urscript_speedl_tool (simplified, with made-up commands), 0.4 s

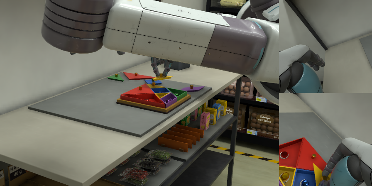R 103 426 1692, 1 100 -4, -99 1 12, 2, tips 21 40 153, 24 71 155, 9 55 79. L -124 223 1169, 0 100 0, 99 0 -17, 119, tips 22 14 152, 30 -130 154, 6 -130 154. Camera 549, 1 30 96, 100 -2 0

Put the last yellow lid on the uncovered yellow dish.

right: speedl(in_tool([0.116, -0.010, 0.008, 0.04, 0.02, -0.68]), a=5)
right: rq_move(255)
right: set_thumb([0.000, 0.000, 0.000])
right: set_index([0.000, 0.000, 0.000])
right: set_middle([0.000, 0.000, 0.000])
left: speedl(in_tool([0.000, 0.000, 0.000, 0.00, 0.00, 0.00]), a=5)
left: rq_move(0)
left: set_thumb([0.000, 0.000, 0.000])
left: set_index([0.000, 0.000, 0.000])
left: set_middle([0.000, 0.000, 0.000])
